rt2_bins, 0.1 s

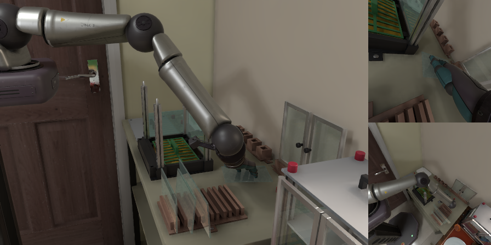R 617 -214 -5, 1 1 -100, 70 72 2, 24, tips 56 104 74, 26 134 107, 5 153 103, -16 136 106, -34 109 99. Base. Camera 245 -941 506, 27 90 -35, 96 -29 -1

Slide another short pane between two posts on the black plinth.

0 125 129 128 128 128 113 197 128 128 128 127 128 128 128 129 127 128 128 128 128 128 128 128 128 128
